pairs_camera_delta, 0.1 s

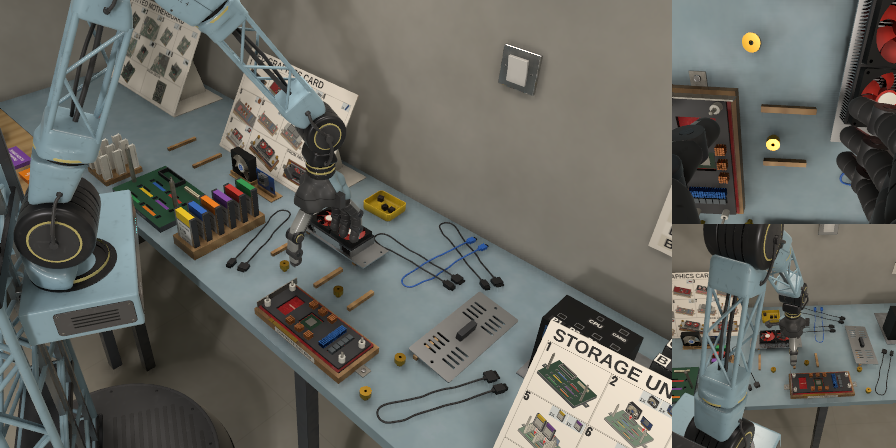R -31 37 1391, 0 80 60, 72 -42 56, 117, tips 0 -74 177, 30 68 179, 0 66 178, -30 68 178. Base. Camera 983, 0 -79 -61

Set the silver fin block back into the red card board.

position x=+17 y=-28 z=+44 rotation rx=+0.5 ry=+0.1 rz=-0.2 grip=-11 thumb thumb_x=+0 thumb_y=+7 thumb_z=+0 index index_x=+0 index_y=-10 index_z=+0 middle middle_x=+0 middle_y=-4 middle_z=+0 ring ring_x=+0 ring_y=-4 ring_z=+0 | base forward=+0 left=+0 turn_left=+0.0
